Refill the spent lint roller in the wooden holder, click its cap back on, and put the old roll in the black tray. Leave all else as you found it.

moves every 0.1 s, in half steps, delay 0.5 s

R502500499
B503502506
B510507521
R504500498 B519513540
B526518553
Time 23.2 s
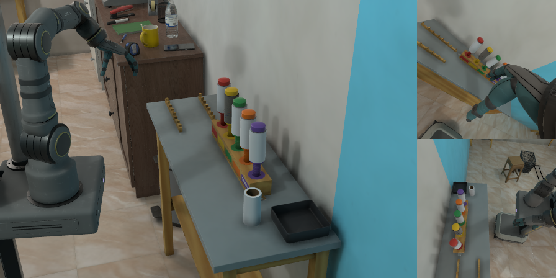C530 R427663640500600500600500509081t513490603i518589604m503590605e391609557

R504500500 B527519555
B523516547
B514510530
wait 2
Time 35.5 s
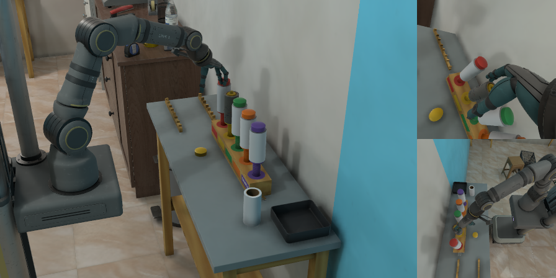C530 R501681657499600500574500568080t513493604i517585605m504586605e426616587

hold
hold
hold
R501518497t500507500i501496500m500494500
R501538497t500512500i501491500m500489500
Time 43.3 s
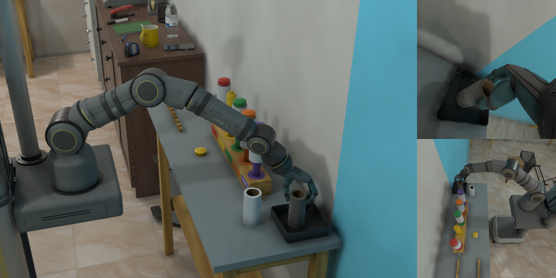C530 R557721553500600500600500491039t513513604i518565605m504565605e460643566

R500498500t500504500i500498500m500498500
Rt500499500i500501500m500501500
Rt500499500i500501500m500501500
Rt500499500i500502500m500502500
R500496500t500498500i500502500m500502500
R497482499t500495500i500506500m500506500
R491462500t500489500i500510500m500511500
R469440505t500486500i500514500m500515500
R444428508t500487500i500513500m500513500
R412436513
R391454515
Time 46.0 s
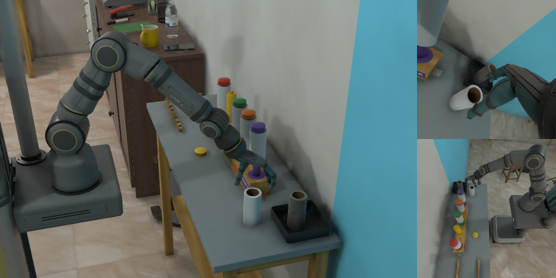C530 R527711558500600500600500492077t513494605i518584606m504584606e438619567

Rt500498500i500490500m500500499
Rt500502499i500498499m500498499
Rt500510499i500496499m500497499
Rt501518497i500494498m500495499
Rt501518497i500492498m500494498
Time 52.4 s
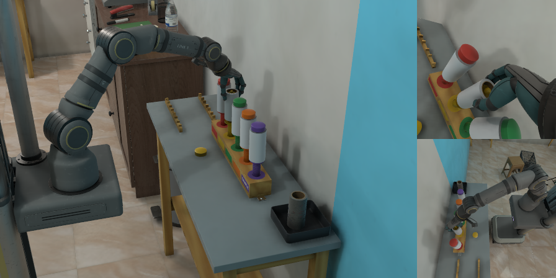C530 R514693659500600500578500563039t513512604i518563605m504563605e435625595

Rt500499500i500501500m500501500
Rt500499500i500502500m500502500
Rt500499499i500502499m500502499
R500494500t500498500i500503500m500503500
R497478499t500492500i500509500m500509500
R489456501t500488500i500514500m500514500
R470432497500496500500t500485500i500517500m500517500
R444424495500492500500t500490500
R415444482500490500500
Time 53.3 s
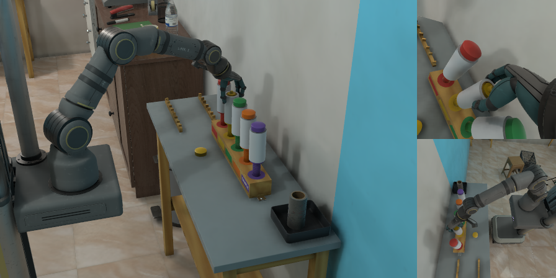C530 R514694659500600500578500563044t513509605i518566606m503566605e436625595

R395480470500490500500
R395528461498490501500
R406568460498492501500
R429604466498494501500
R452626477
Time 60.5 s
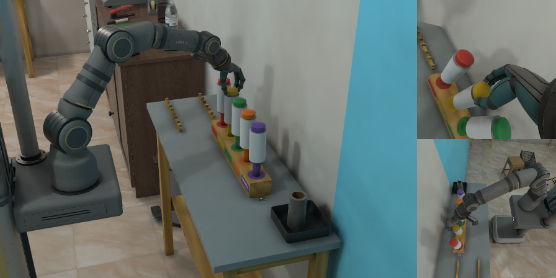C530 R514687658500600500577500563034t512517604i518563606m504563606e435623593

R501494497
hold
hold
hold
R500494500t502519496i499489498m500493499
R500492500t499500500i500499500m500499500
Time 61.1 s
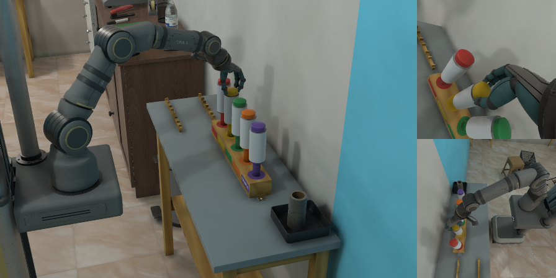C530 R514687659500600500577500563033t512516604i519562605m503563605e435623593

Rt500499500i500501500m500501500
R499494498t500499500i500502500m500502500
Rt501499500i500502500m500502500
R499494498t501499500i500502500m500502500
R501472497t501492499i500508499m500508499
R498446496t500488500i499513500m500513500
R485416483t500486500i499515500m501515500
R464402469i499509500m501509500
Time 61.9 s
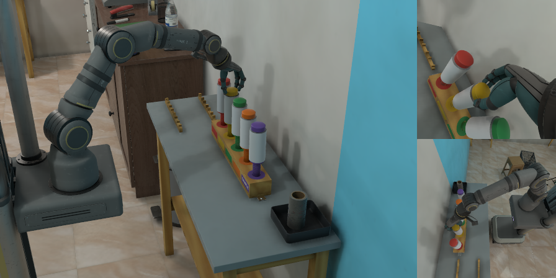C530 R514686659500600500577500563038t512513605i519564605m503564606e435623593

R436410445
R417430430t500499500
R416454428
R429470439
R456484462
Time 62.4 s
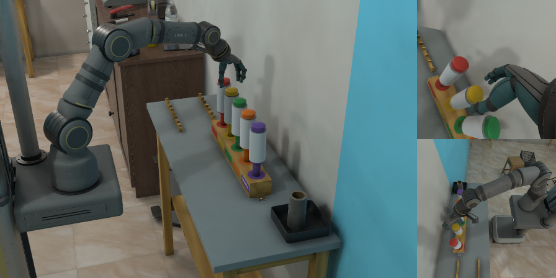C530 R513677658500600500577500563066t512500605i518579606m503579606e433622592

hold
R494498492
hold
hold
hold
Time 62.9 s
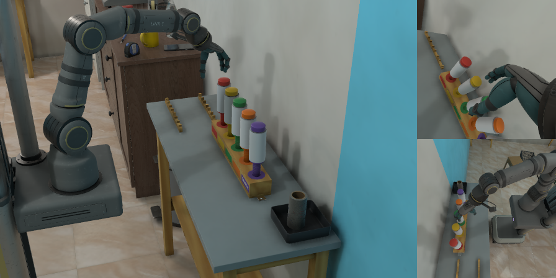C530 R498665646500600500577500563070t512498605i518581605m504581605e419612580

hold
hold
hold
hold
hold
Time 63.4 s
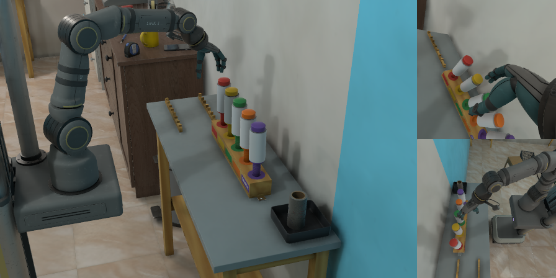C530 R496665644500600500577500563070t512498605i518581605m504581605e416611578

hold
hold
hold
hold
hold
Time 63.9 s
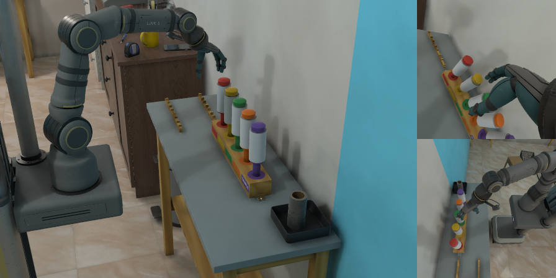C530 R497665644500600500577500563070t512498605i518581605m504581605e416611578

done
